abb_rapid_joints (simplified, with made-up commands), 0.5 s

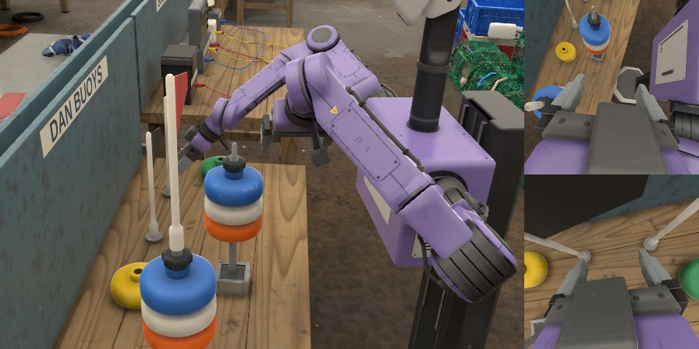R joints 150 66 6 110 -108 -38 74, 566 -443 191, 62 -12 -77, -19 -98 0, 94. L joints 141 67 83 110 3 -106 0, 354 161 546, -2 -63 -78, -100 3 0, 94. Torso joints 667. Base. Camera 541 1134 1027, -12 -87 -48, -99 12 3
T_ROB_R: MoveAbsJ [150.2,65.8,6.5,109.6,-108.5,-38.3,74.5], v10, fine, tool0;
T_ROB_R: g_MoveTo 93.5;
T_ROB_L: MoveAbsJ [140.9,66.5,83.2,110.1,2.9,-106.1,-0.4], v10, fine, tool0;
T_ROB_L: g_MoveTo 94.0;
Set_torso [667.1];
Set_base [0.0,0.0,0.0];

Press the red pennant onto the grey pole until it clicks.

T_ROB_R: MoveAbsJ [122.2,73.2,22.6,101.8,-144.6,-49.1,117.3], v300, fine, tool0;
T_ROB_L: MoveAbsJ [140.8,66.5,83.1,110.0,2.9,-106.2,-0.4], v10, fine, tool0;
